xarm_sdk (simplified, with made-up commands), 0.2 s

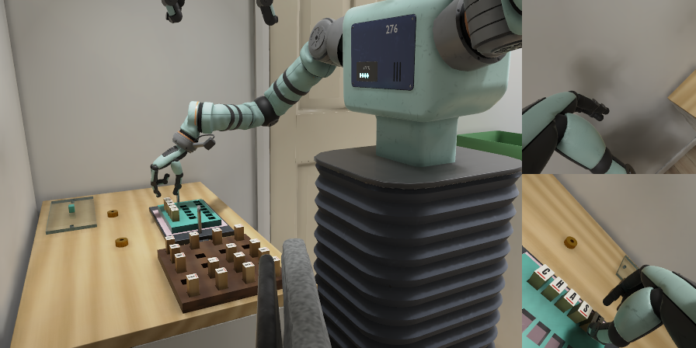R 466 -301 56, 0 0 -100, 100 -4 0, 16, tips 13 19 104, 13 60 105, 5 36 61. L 498 266 402, 0 0 -100, -100 0 0, 81, tips 13 10 103, 18 -89 104, 3 -90 105. Base. Camera 638 671 350, -39 -89 -25, -92 40 -1
right.set_servo_cartesian([466.0, -300.5, 55.7, 179.8, -0.1, 87.7])
right.set_gripper_position(169)
right.move_thumb(13.0, 19.3, 104.4)
right.move_index(12.7, 59.6, 105.4)
right.move_middle(5.4, 36.2, 61.1)
left.set_servo_cartesian([498.4, 265.8, 401.6, -179.9, -0.1, -90.0])
left.set_gripper_position(850)
left.move_thumb(12.7, 10.3, 103.3)
left.move_index(17.8, -89.0, 104.3)
left.move_middle(3.4, -89.5, 105.2)
base.move(0.0, 0.0, 0.0)

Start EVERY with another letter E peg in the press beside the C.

right.set_servo_cartesian([464.4, -264.1, 75.3, 179.9, 0.0, 87.8])
right.set_gripper_position(167)
right.move_thumb(13.2, 19.4, 104.4)
right.move_index(12.6, 58.8, 105.4)
right.move_middle(5.1, 36.2, 61.6)
base.move(0.2, 0.0, 0.0)
